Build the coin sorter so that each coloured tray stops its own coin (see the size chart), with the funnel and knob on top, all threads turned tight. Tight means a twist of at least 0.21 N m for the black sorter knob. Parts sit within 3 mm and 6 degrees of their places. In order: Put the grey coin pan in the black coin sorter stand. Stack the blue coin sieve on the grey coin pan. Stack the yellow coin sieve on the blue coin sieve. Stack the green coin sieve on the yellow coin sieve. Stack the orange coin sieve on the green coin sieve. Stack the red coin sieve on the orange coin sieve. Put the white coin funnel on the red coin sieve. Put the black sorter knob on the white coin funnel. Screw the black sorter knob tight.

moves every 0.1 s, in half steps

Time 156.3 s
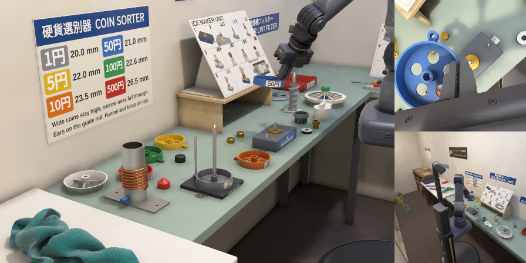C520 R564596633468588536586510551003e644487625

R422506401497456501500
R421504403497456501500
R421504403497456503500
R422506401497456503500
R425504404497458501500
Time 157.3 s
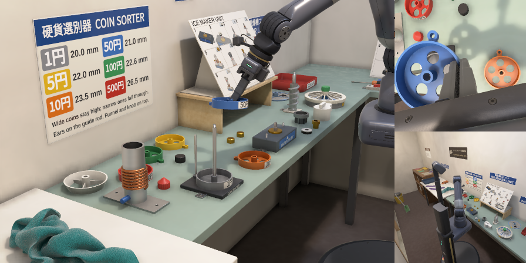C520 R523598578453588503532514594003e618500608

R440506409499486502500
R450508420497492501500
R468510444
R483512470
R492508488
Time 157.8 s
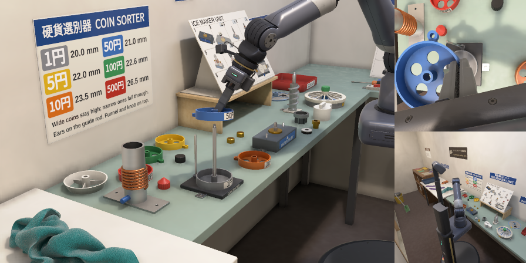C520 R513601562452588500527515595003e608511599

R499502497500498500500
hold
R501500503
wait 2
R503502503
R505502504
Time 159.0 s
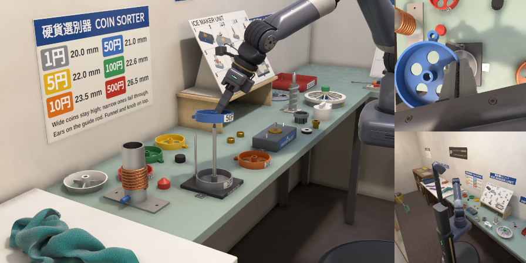C520 R513603563452588500527515595003e607511599

R503528503
R503526503
R502518501504500502500
R503508499506500501500
R502502501507500499500
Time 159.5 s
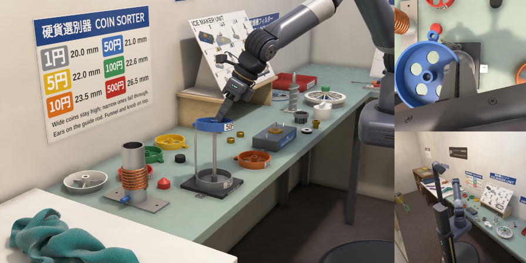C520 R513607563452588503527512596003e606513597

R502500501
hold
hold
R502502501504500500500
R502506501512500499500
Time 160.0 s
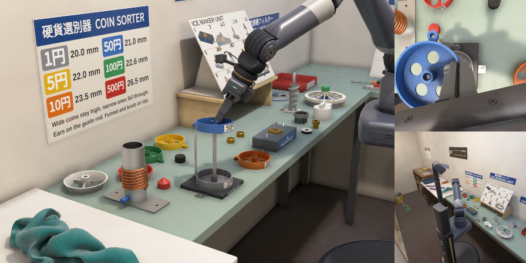C520 R513607563453588506527508596003e605514596

R501518498516500498500
R501528498515500500500
R502536501511500500500
R502540501
R502552501
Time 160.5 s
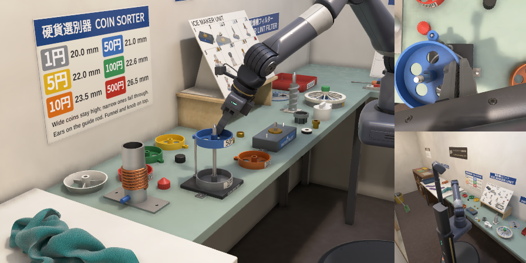C520 R513616562454587514527498596003e602520592

R502564501
R502572501
R504572502
R504566502
R502552501
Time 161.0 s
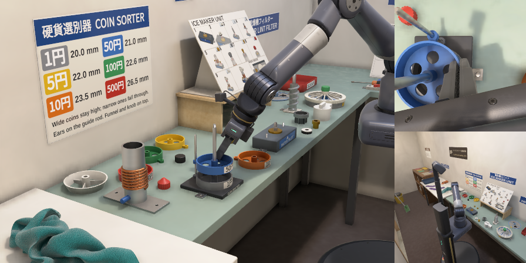C520 R513634562454587514527498596003e597529589

R502536501
R502522501
R502510501
hold
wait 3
R502500501500500500519
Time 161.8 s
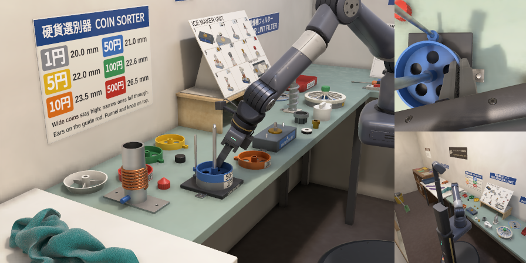C520 R513639562454587514527498596003e595533588

hold
hold
hold
hold
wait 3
R502490501500500500506
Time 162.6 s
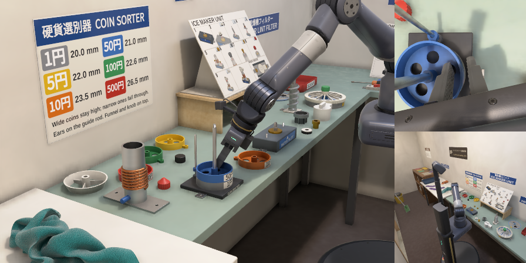C520 R513639562454587514527498596022e595533588

R504480500
R519468491
R538462480
R556468468
R568482461
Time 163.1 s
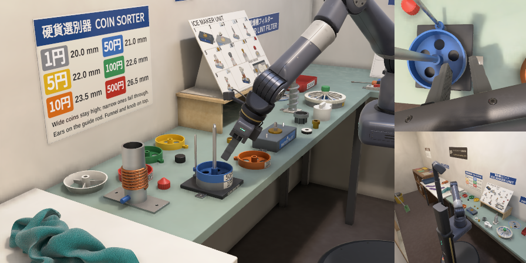C520 R521631558454587514526498596028e601525586

R568490461
R560494465
R541496477
R526498486
R513498495
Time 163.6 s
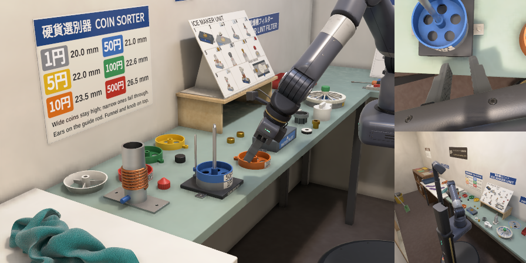C520 R533629550454587515527498596028e608521582

R504500500
hold
hold
B500502500
B501507500
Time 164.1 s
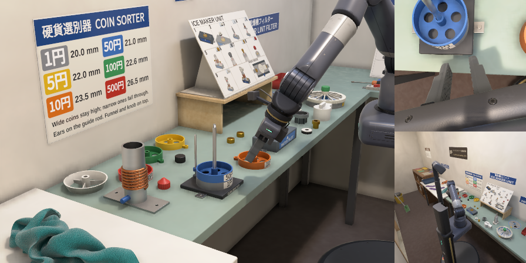C520 R534629549454587514527498596028e609521582

B502514500
B503521500
B504529500
B505535500
B506541499
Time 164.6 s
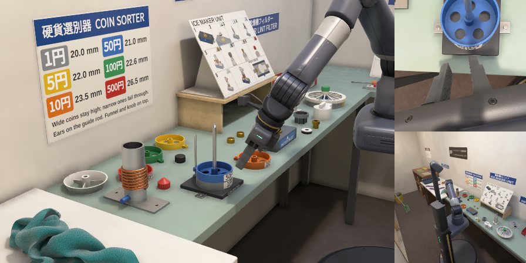C520 R527629538454587514526498596028e601521571

B507547499
B507553500
B508557500
B508560500
B509564500
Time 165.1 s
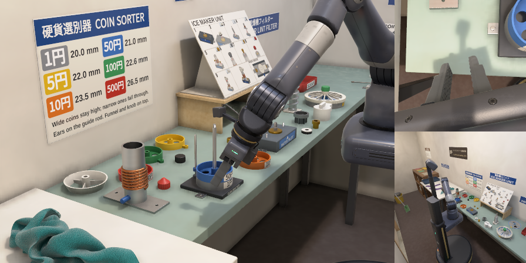C520 R509629510454587514527498596028e585521546

B509567499
B510568499
B510569500
B510570500
R502502501 B509569499
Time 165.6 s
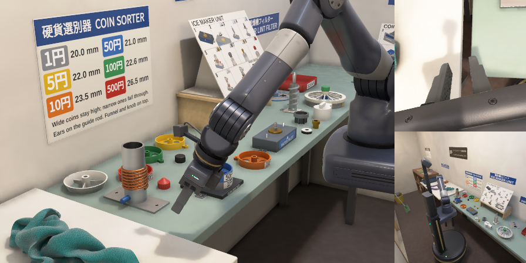C520 R487629478454587515527498596028e564521514

B509568499
B509566500
B509563500
B509559500
B508556499
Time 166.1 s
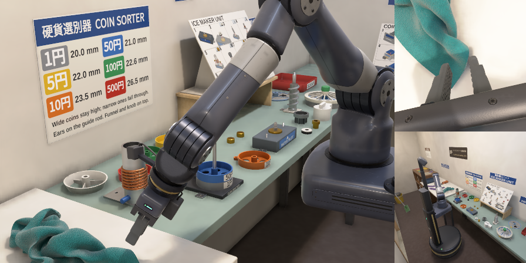C520 R467629448454587515527498596028e544521483

B507551499
B506546500
B506540500
B505533500
B504526500
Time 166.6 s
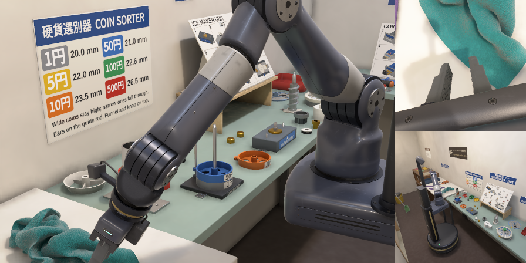C520 R455629430454587515527498596028e530521463

B502519500
B501513500
hold
hold
hold
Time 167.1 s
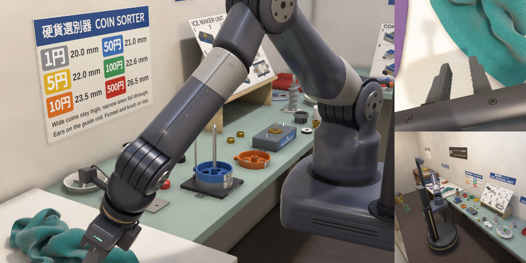C520 R453629426454587515527498596028e527521458

hold
hold
R501486503
R504470511
R516458538500502500500
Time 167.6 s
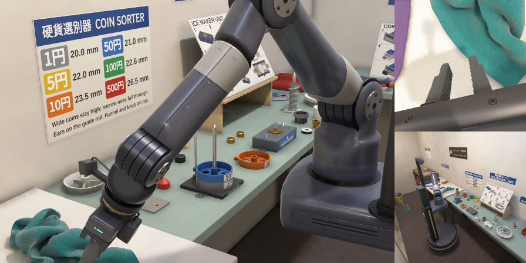C520 R453625428454587515527498596028e528518460

R528456565500506500500
R536466586500514500500
R539478599500520500500
R541482604500530500500
R542484607500538500500
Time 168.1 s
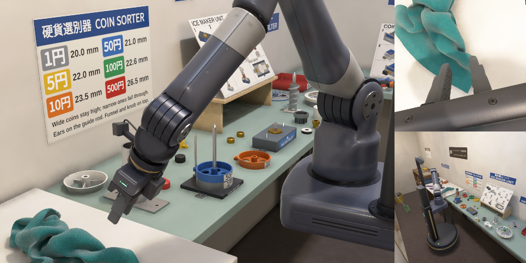C520 R464616453457587523545499589028e536505472

R539486608500542500500
R535488608500544500500
R531490611501546498500
R528494609501544498500
R526494613502544501500
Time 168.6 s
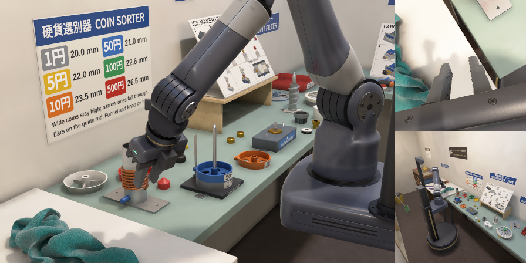C520 R472613479469588537575499566028e540499483

R524496612502544501500
R520498610500544500500
R518500611500544500500
R517500613500544500500
R516500610500544500500
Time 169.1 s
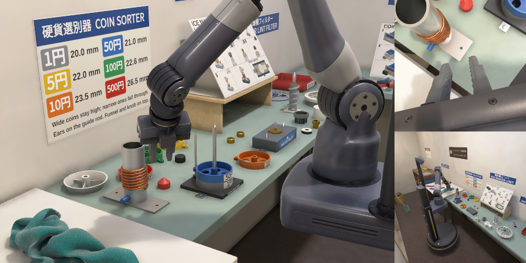C520 R478613513488588547597499526028e539497495

R515500612502544501500
R515502612502544501500
R517502609501542498500
R515502608500542500500
R514502610502542501500
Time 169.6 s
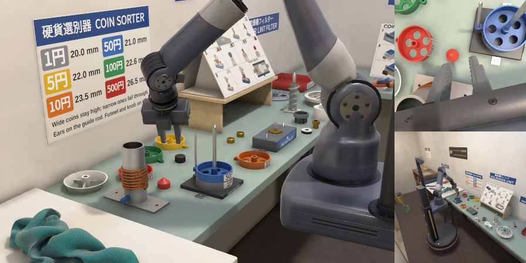C520 R482613543508588547599499484028e535499508

R513504607502542501500
R510510608500542500500
R509514607500542500500
R507516606502542501500
R503520605502540501500
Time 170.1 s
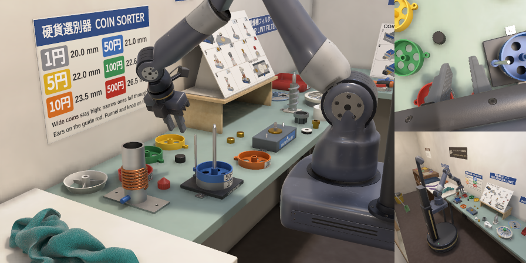C520 R485616572526588541585499447028e528506525

R499526605500540500500
R497530604500542500500
R495532599502540501500
R494534596502536501500
R491538597502532501500
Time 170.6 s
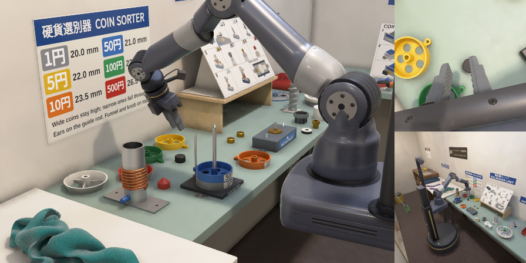C520 R483624600540587528559499419028e520524544

R490542599502528501500
R491542593502520501500
R492542580502510501500
R494538552502504501500
R497530527
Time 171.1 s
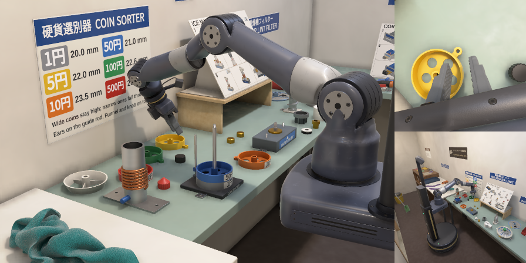C520 R481635621543587522547499412028e516547559

R500516511
hold
hold
R499500497500500500500
hold
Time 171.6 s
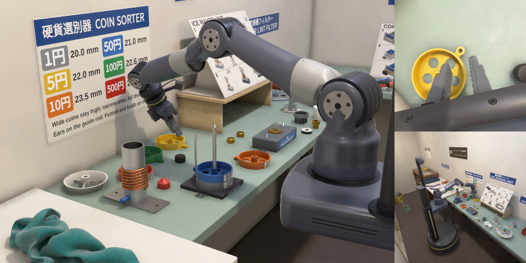C520 R481637621543587523547499412028e516550560

R500508500
R498518499
R498530499
R498542499
R500542500
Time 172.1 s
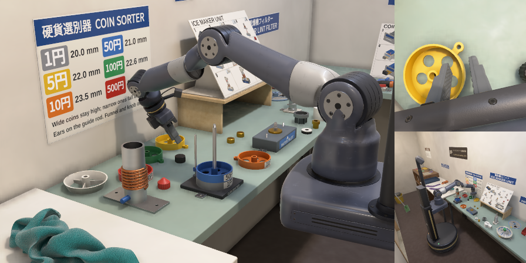C520 R480644622543587523547499412028e514554561

R503534499
R503522499
hold
hold
hold
R501502498
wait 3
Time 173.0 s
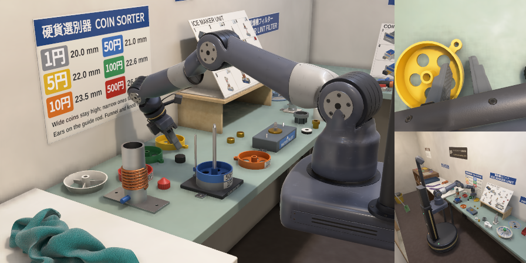C520 R480648621543587523547499412028e514558561

R501502498500500500472
hold
R503500499
R503500499
hold
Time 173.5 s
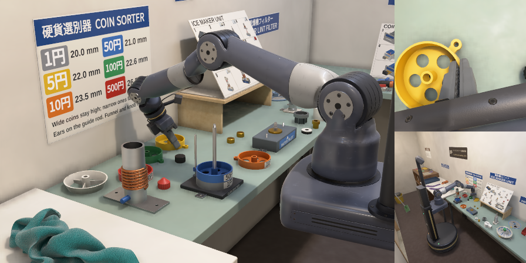C520 R480648621543587523547499412003e514558561

hold
hold
hold
R503486499
R504468495499502502500
R511446476499512502500
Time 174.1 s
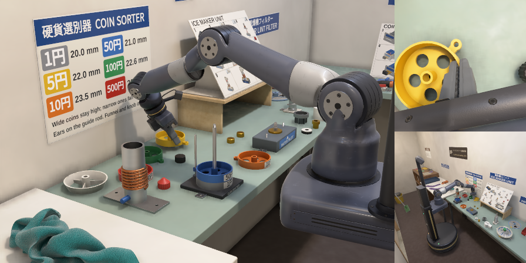C520 R481643620543588522546499411002e514555561

R518434455500528500500
R517438442502550501500
R515454437502568501500
R510462439503574499500
R507464446503576499500
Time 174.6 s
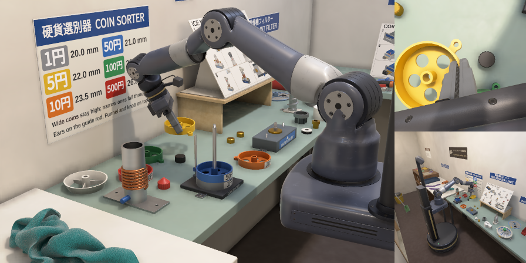C520 R484629605549587499493502400002e517543558

R506464452502578501500
R509466456502578501500
R510466458503578499500
R509466465503576499500
R514466469501576498500
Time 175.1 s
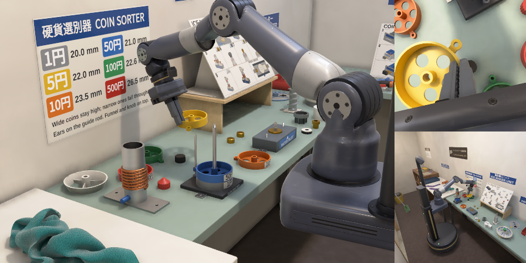C520 R486619594537588469428505431002e522536560

R517466472501576498500
R520464474503576499500
R522466475503576499500
R525466474502576496500
R529466476500576496500
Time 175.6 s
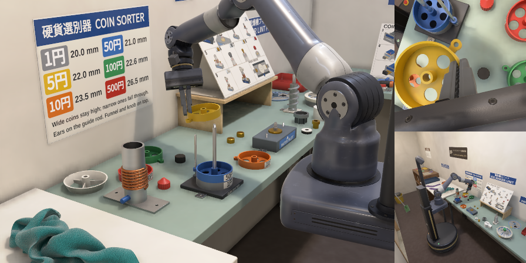C520 R491610587512588454401508490002e535520558

R531470475499574497500
R532470473501574498500
R534472469502574496500
R535474465500576496500
R534480458497576497500
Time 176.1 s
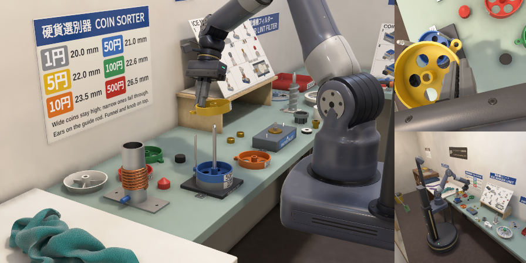C520 R500601578478588459424511564002e552502548

R530486452499572497500
R521492439499566497500
R514496430498554499500
R507504440498532499500
R502510461498512499500
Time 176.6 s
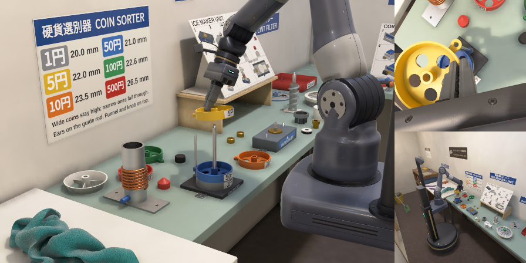C520 R504600563463589472462512592002e564491530

R499510482
hold
hold
hold
hold
R501512503
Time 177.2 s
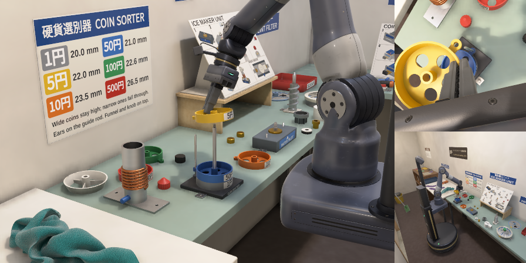C520 R504601561463588472463513592002e564491529

R500524504502500501500
R500530504
R501528503
R500518500503500503500
R501508498505500504500
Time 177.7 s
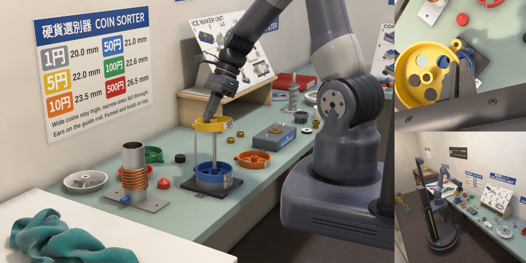C520 R504607561461588474463511592002e561492533

R503504499505500502500
hold
hold
hold
R500504500505500504500
R501508498511500509500
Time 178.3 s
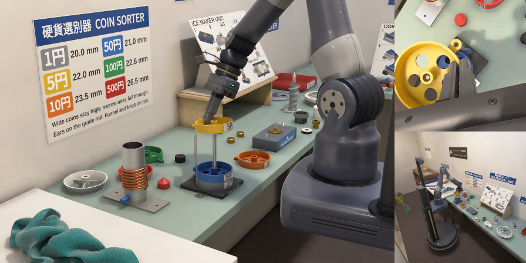C520 R504607561460588477463507592002e562492532

R501520498513500510500
R501532498512500508500
R503540499
R503546499
R502560501
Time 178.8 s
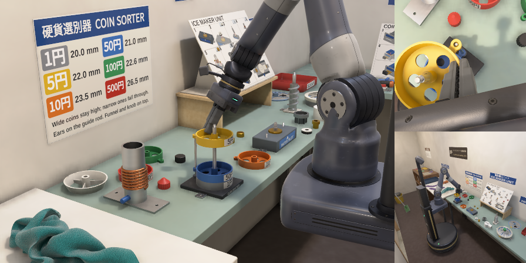C520 R504616561455588484463498593002e559493535

R502572501502500501500
R502568501
R500558500
R500542500
R501528498
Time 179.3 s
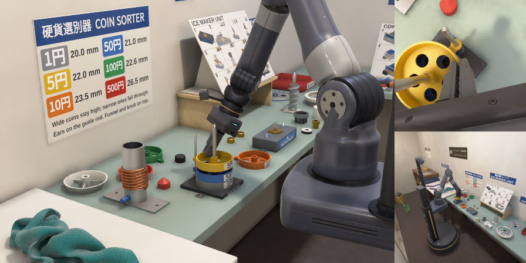C520 R504632561454588485463497593002e550502547

R503514499
hold
hold
hold
R500502500500500500520
hold
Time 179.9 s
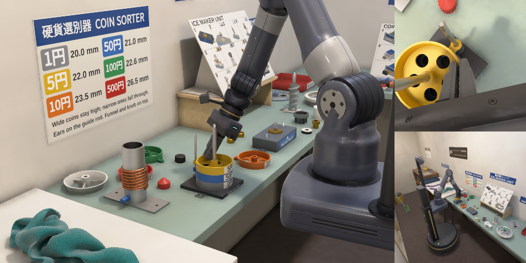C520 R504634561454588485463497593003e550503548

hold
hold
hold
hold
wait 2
R500488500500500500506
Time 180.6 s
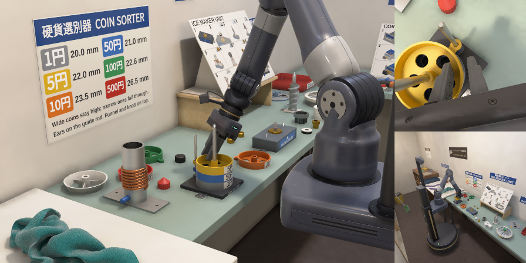C520 R504633561454588485463497593022e549503548

R497474503
R480462520
R460458539
R444472556498502499500
R435488567498504499500
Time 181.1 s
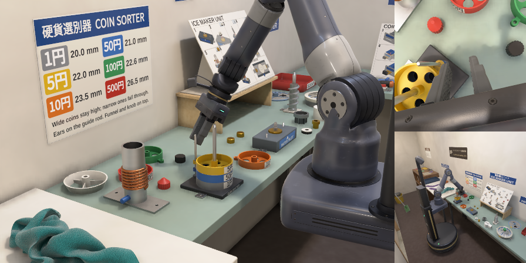C520 R494624571455588485464498593028e551501545

R431502570498504499500
R428508571
R428514571498504499500
R431516570
R431518570499504502500
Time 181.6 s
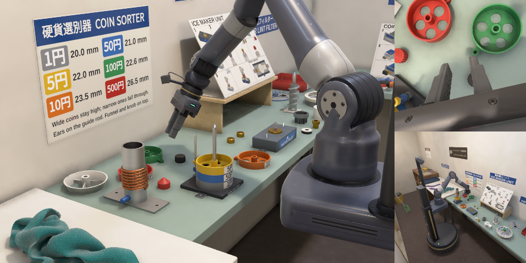C520 R475627591455588484466500594028e541513555

R430518572499504502500
R431518570500504500500
R432518568500504500500
R435522565499504502500
R446526557
